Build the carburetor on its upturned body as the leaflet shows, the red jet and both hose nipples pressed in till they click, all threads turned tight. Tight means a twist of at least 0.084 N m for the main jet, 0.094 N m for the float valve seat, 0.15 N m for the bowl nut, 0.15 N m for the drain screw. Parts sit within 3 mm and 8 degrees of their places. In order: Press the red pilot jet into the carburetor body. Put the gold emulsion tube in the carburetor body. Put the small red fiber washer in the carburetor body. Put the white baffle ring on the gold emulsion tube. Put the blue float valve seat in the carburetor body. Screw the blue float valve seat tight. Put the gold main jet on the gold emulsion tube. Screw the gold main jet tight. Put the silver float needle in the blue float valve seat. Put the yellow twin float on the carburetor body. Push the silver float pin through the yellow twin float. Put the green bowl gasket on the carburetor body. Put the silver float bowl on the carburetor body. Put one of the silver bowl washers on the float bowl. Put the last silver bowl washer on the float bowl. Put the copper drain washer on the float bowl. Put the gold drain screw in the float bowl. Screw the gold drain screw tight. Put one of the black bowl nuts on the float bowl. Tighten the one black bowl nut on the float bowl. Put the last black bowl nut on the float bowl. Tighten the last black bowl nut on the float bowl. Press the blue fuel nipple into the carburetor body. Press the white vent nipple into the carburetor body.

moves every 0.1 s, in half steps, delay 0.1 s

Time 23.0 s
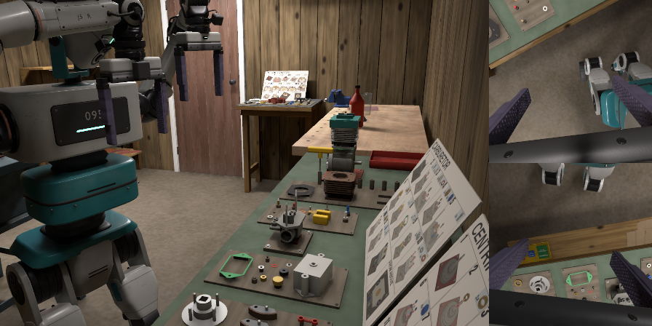C516 R443549474500600500564500577128e393494420 L473535536500600500437500423128e453486606

hold
B500500503
B500500511
B500500523
B500500535
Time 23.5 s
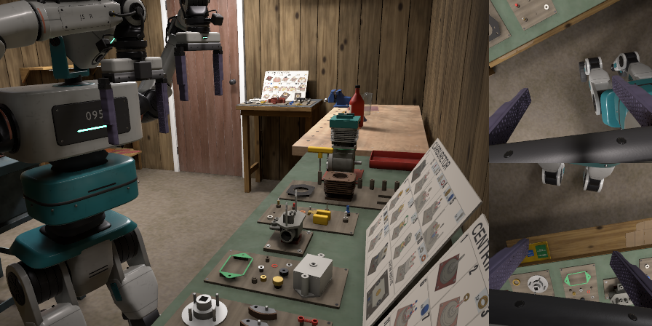C516 R444549476500600500561500579128e396494420 L473535539500600500439500421128e450486609

L500500503 B500500545
R501500501 B500500554
B500500562
B500500568
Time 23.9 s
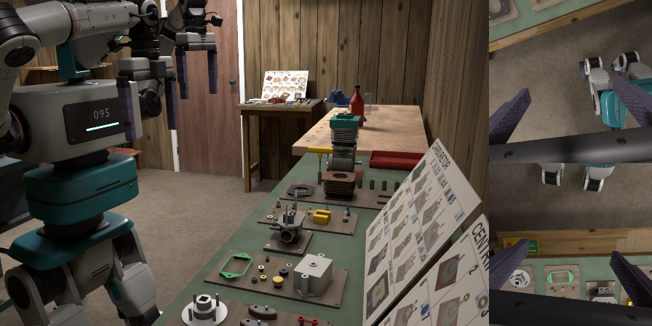C516 R451549487500600500548500588128e412494424 L469535554500600500453500412128e435486619

B500500573
R499500501 L499500501 B500500576
B500500578
B500500577
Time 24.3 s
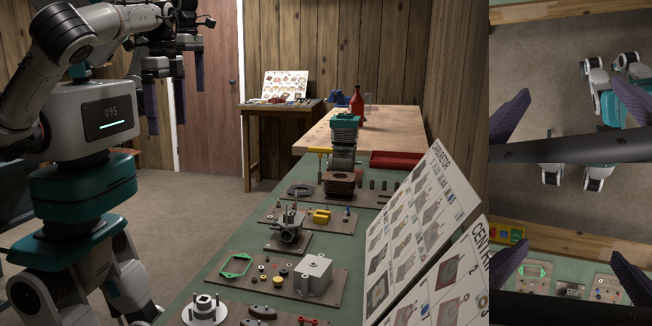C516 R456549504500600500526500596128e433494433 L458535573500600500474500403128e411486628

B500500575
B500500571
B500500565
B500500558
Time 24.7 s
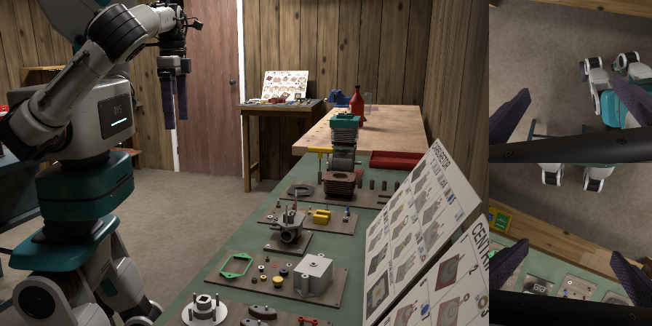C516 R458549520500600500505500600128e451494446 L445535588500600500496500400128e387486632

L501500499 B500500549
B500500540
R501500499 B500500529
B500500518
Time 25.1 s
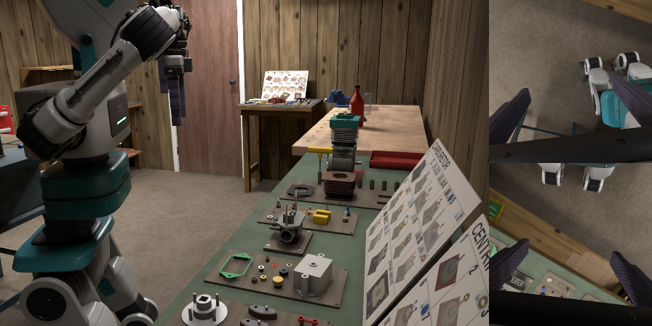C516 R457549530500600500492500600128e459494456 L436535596500600500508500400128e373486632

R500500497 L501500499 B501500507
B510500500
B525500499
B540500500
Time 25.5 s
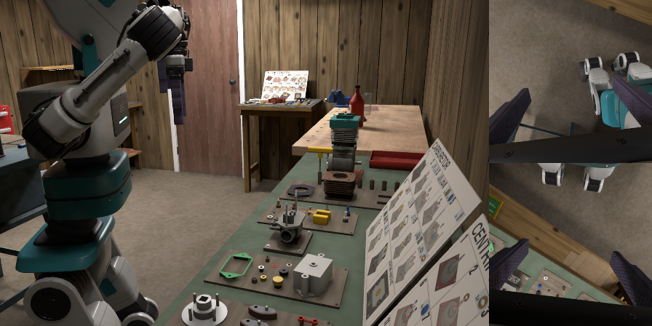C516 R461549531501600500491500600128e465494457 L439534596501600500509500400128e376486632

B550500500
B555500500
B554500500
R500500500 B547500500
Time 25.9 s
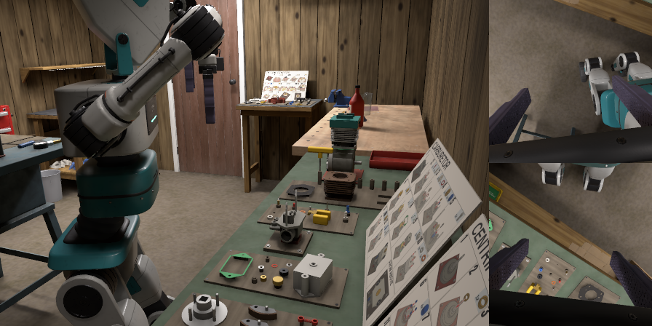C516 R485549533500600500491500600128e487494459 L463535598500600500509500400128e399486634

B535500500
B520500500
B506500497
B499500487
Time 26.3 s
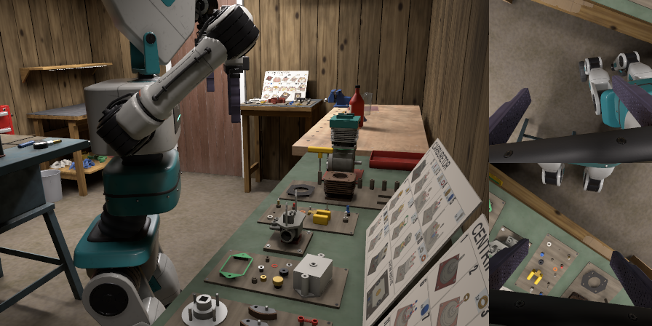C516 R496549534500600500491500600128e498494459 L474535599500600500509500400128e410486635

B498500473
L503500497 B499500458
B500500446
R500500497 B501500437
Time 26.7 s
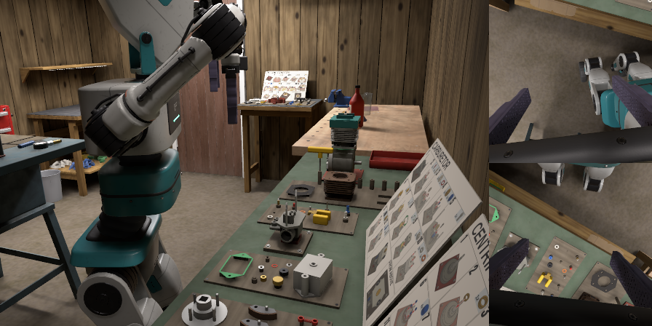C516 R495549525500600500503500600128e489494451 L482535592500600500497500400128e422486635

B501500431
B500500428
B500500430
L500500500 B500500435
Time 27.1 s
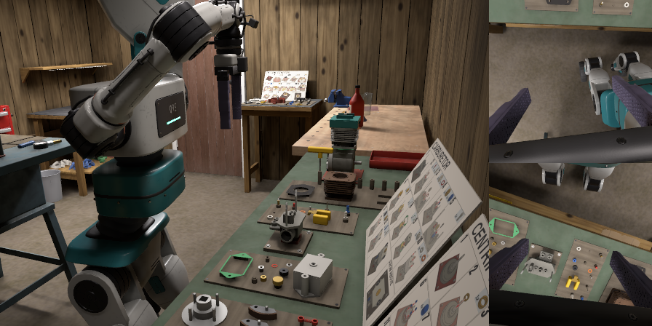C516 R494549508500600500524500597128e472494437 L495535577500600500476500403128e446485632

B500500443
B500500454
L499500501 B500500468
R501500501 B500500483
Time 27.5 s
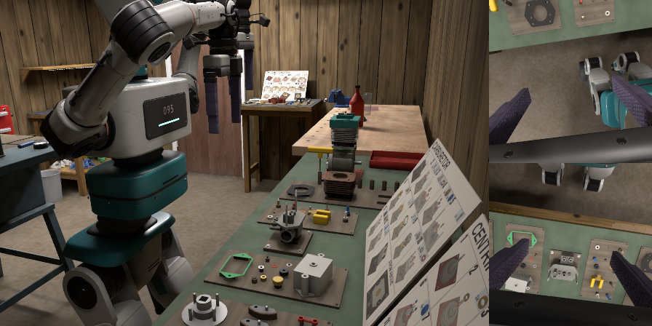C516 R491549498500600500538500593128e459494430 L502535566500600500462500407128e462485627

hold
L500500503
hold
hold
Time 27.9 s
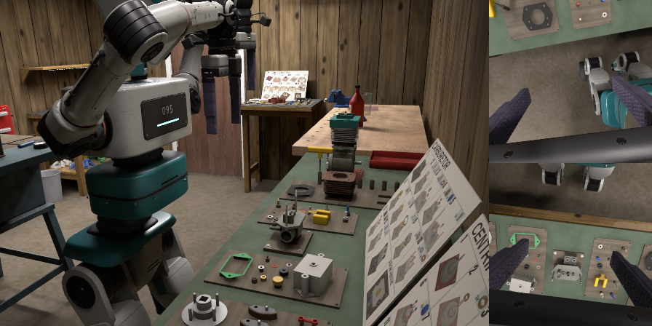C516 R491549497500600500539500592128e458494430 L502535565500600500462500408128e462486627

hold
R500496500 L500496500
R500482500e500482500 L500482500e500482500
R500468500e500466500 L500468500e500466500
R500466500e501464499 L500466500e501462501
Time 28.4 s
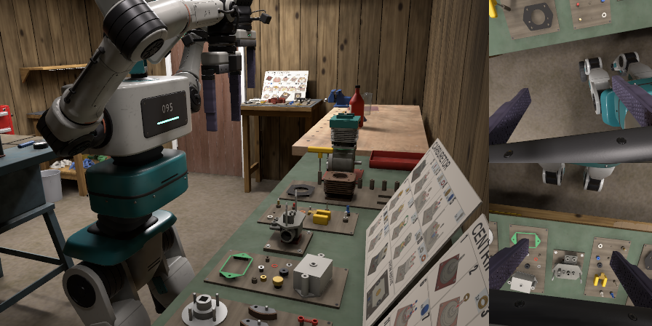C516 R491545497500600500539500592128e458490430 L502531565500600500462500408128e462482626

R500476500e501476499 L500476500e501474501
Re500490500
hold
hold
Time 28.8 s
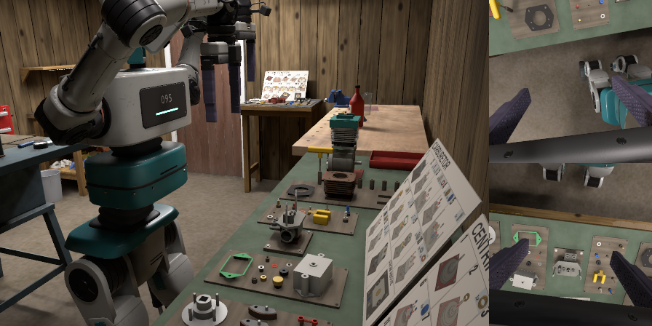C516 R491542497500600500539500592128e459487430 L502528565500600500462500408128e463479627

hold
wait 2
R504502498
R511506497501500496500
R522512494504500493500
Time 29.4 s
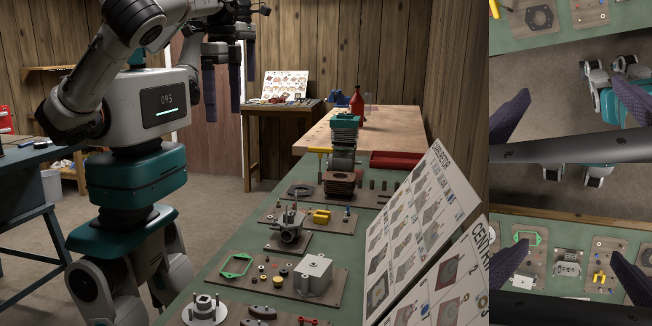C516 R491542497501600500539500592128e459487430 L502528565500600500462500408128e463479627

R534516490504500490500
R545520487504500487500
R555524483505500483500e497512480
R562528478505500480500e494514475
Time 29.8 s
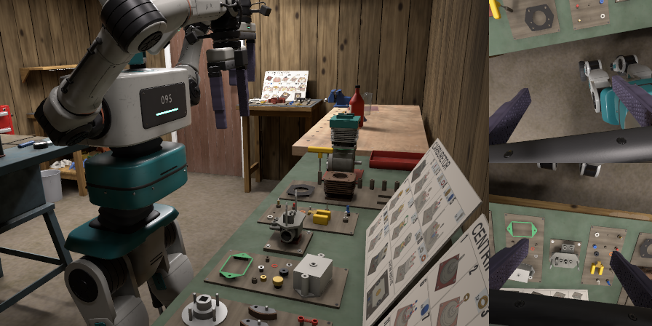C516 R500546495509600503538493592128e459490426 L502528565500600500462500408128e463479627

R570532472505498477500e495520470
R577534468505496474500e495526465
R581536464503494470500e493530463
R582538459503490467500e490534461
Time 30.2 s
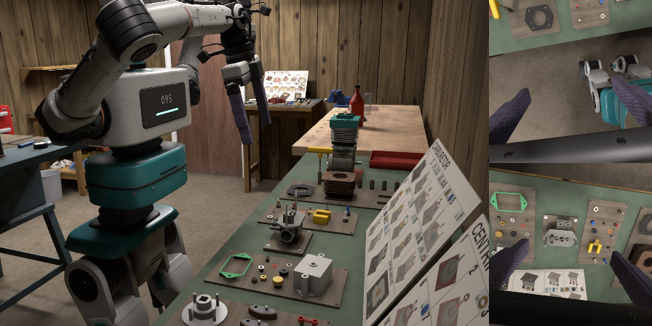C516 R516553489526596508534483592128e458496419 L502528565500600500462500408128e463479627

R582540456502488466500e487538458
R579542454498486465500e486540457
R574544454496482463500e483542457
R565546457495476462500e477546454
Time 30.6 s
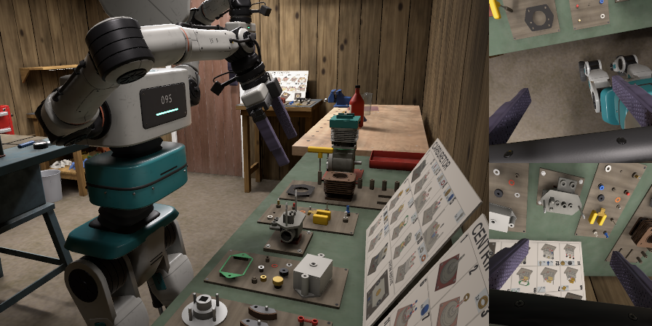C516 R533562479549587512519476595128e455505410 L502528565500600500462500408128e463479627

R553548462493472463500e473546456
R536550471490468464500e470550456
R518550481490462464500e463554454
R506540497489456462500e462548462
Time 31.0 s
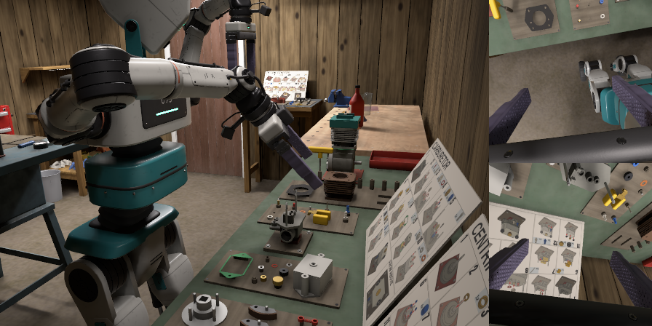C516 R543573472567572521491480598128e449516400 L502528565500600500462500408128e463479627

R506504520484450452500e467542468
R511450549478442438500e475528480
R508410571474434429500e483514489
R491396582468430423500e486510492
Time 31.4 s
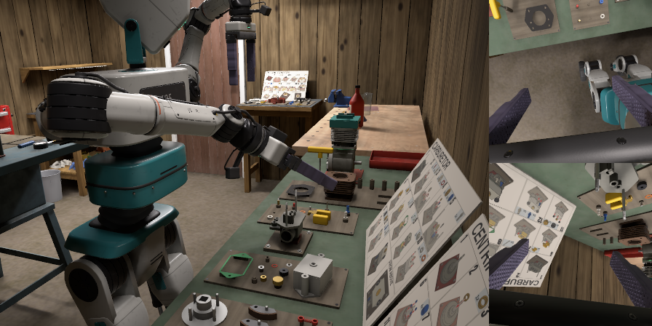C516 R545570479577547543449506586128e443521395 L502528565500600500462500408128e463479627

R467402582462430420500
R442420580458432419500
R422444575457432421500
R406470565454430424500
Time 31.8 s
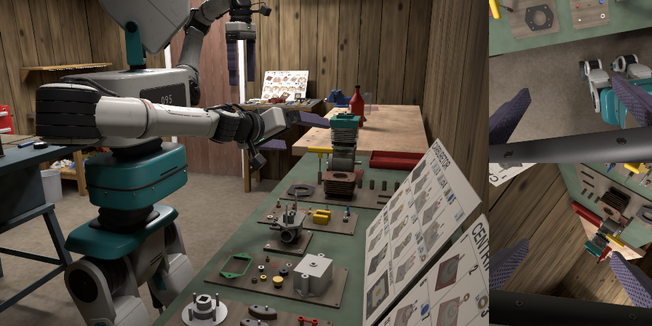C516 R536551496566520573435563542128e440524393 L502528565500600500462500408128e463479626

R397496551451432426500e487506493
R394524534448434429500e488516492
R394548516447434434500
R402568496447436437500
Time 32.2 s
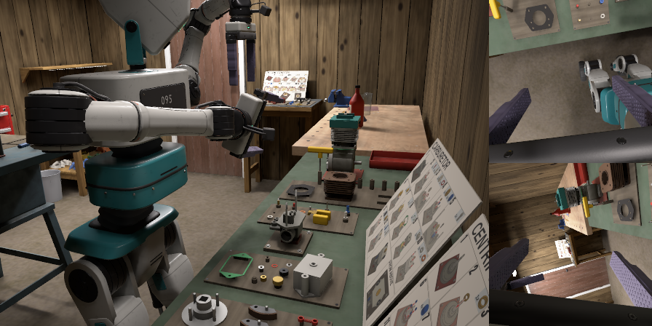C516 R513552506534524591474595484128e437525392 L502527565500600500462500408128e463478627

R412582477447438442500e489510495
R422592457445440448500e489510495
R437596438445442454500e494510497
R451592424445446459500e494508497
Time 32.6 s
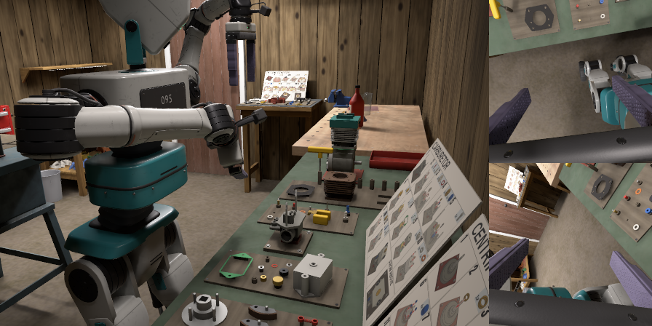C516 R495570499508552585531580448128e434527390 L502528565500600500462500408128e463479627

R463588411445450465500e490502496
R473580403447454472500e496500499
R481568397448458476500e496504499
R490556394451462479500e491502497
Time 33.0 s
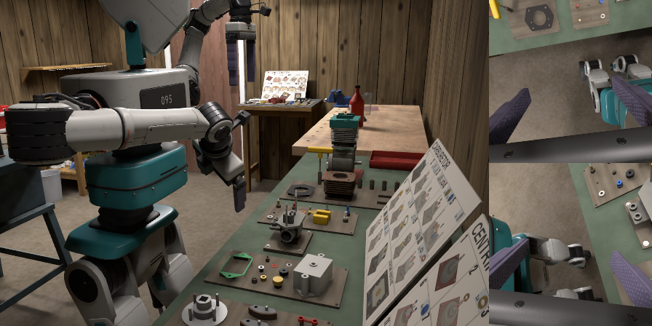C516 R487588479498581559569544442128e432528389 L502527565500600500462500408128e463479627

R495548397454466484500e496500499
R500534401456470489500e499500499
R501526408459476491500e499502499
R502518416464480494500e500502500
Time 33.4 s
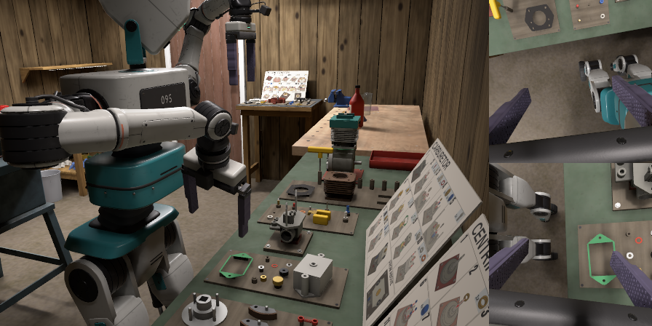C516 R486598457498596529586516452128e430529389 L502528565500600500462500408128e463479627

R503510426469484495500e500500500
R502506436473486497500e500500500
R501504449480488498500e496504499
R502500463484492499500
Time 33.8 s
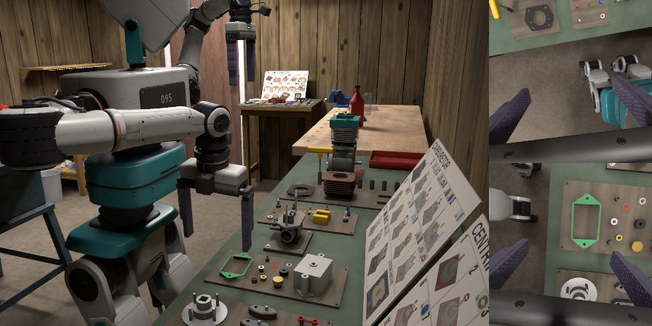C516 R487600441499600507592503461128e429529389 L502528565500600500462500408128e463479627

R502500474487496499500
R501500487493498499500
R500500494
hold
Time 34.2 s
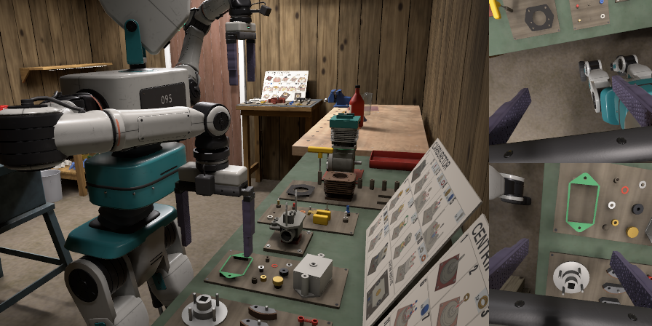C516 R487600437500600500593500464128e429529389 L502528565500600500462500408128e463479627

hold
hold
hold
L503502503499496499500
L509502508496490499500
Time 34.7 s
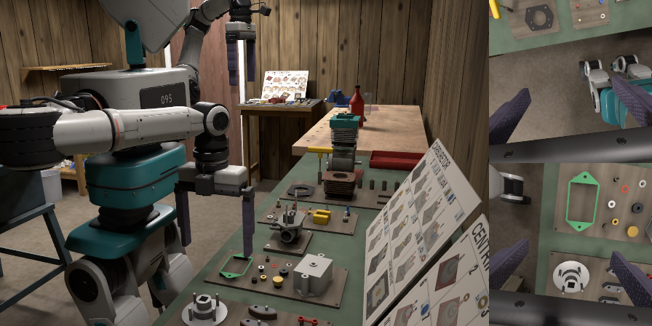C516 R487600436500600500593500464128e429529389 L502528565500600499463500407128e462479627

L513504515494484500500
L520506519492480500500
L525510523489474500500
L529514527486468500500
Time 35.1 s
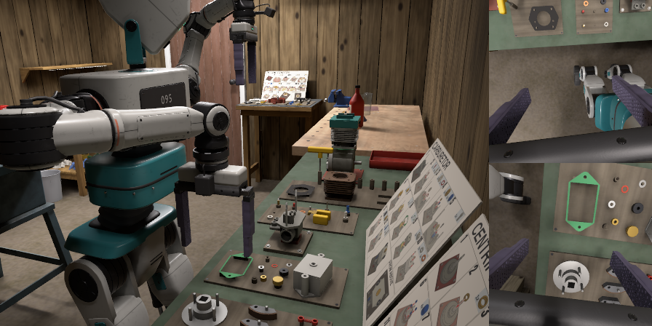C516 R487600436500600500593500464128e429529389 L506529569501600493477493403128e462484632

L532520530484464502500
L533526532483460503500
L536534531483458506500e511560538
L539542529482456510500e518566536
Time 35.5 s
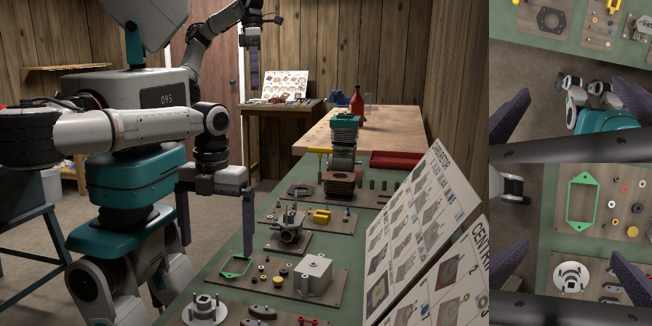C516 R487600436500600500593500464128e429529389 L514535576502598480507480402128e463495640

L540550524482456513500e521568533
L540558516483456515500e525572529
L538566506485456519500e530574523
L538572495488458522500e540576516
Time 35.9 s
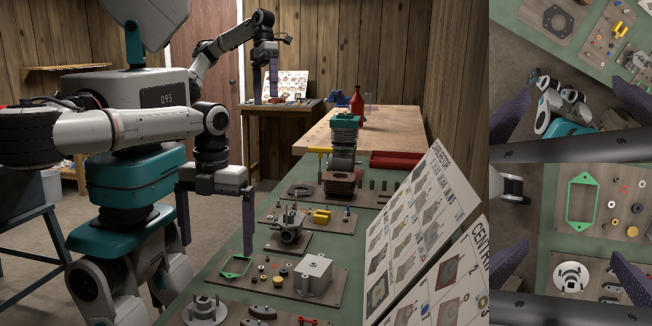C516 R487600436500600500593500464128e429529389 L522547580499594467542470414128e469511646

L536576482491462522500e548574507
L533580471492466523500e552574500
L528580458496468524500e561570491
L525578447501472523500e569562482
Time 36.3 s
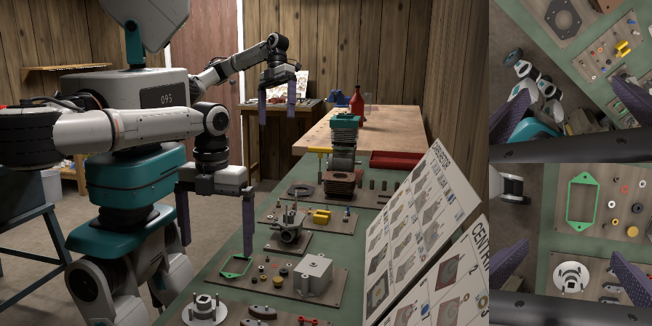C516 R487600436500600500593500464128e429529389 L530565574492591459568475431128e481527647

L521576437505476521500e567556473
Re499500501 L516572433509478520500e568546465
Re499500501 L511568430512480517500e568534460
L508562430514482511500e567520456
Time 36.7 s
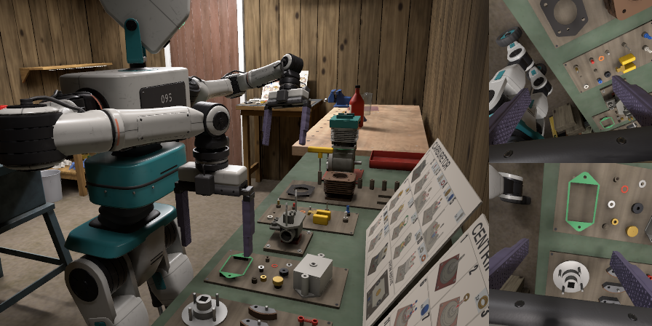C516 R487600436500600500593500464128e429529389 L534581559484591463582491443128e496538639

L507556435519484507500e565516449
L505552439519486504500e561506447
L503548445520488499500e555494447
L504540452521488495500e551488446
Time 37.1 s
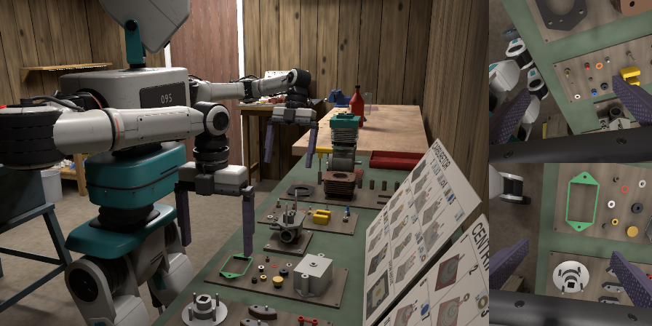C516 R487600436500600500593500464128e429529389 L535593546484596475587502451128e510539628

L504534460520490494500e545484446
L506530467518490492500e538482451
L508526474518492490500e533482457
L508522480515492490500e526484461
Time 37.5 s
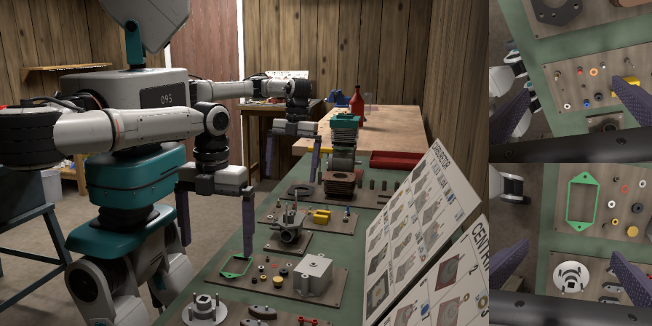C516 R487600436500600500593500464128e429529389 L536599538491599489591504459128e519536617

Re501496501 L508516486512494490500e520482467
L510512490512494490500e516480471
L508510491508496491500e512484476
L505506494505498494500e508490483
